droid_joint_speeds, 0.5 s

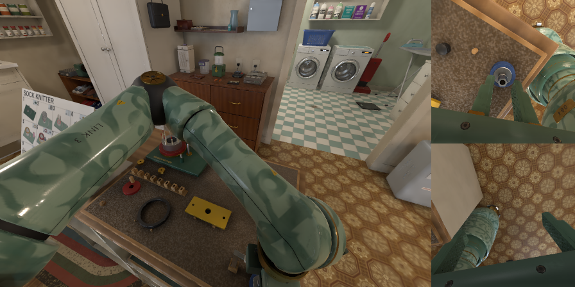R joints 145 76 -108 119 158 -132 93, 402 -363 232, -1 0 -100, 0 -100 0, 110. L joints 115 6 -103 124 119 -88 68, 319 -14 67, 0 0 -100, -96 -29 0, 26. Torso joints 222. Base. Camera 197 35 469, 73 33 -60, 41 -91 0

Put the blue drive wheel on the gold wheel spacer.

[0.00, 0.00, 0.00, 0.00, 0.00, 0.00, 0.00, 0.00, -0.12, 0.03, 0.06, -0.01, -0.01, -0.14, -0.53, 0.76, 0.000, 0.000, 0.000, 0.000]
